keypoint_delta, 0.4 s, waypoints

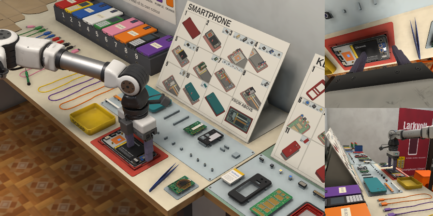R -106 920 1166, 0 100 0, 63 1 -77, 73. Camera 949, -3 56 83, 100 5 0

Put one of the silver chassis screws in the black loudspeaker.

R499491501502500498501499498
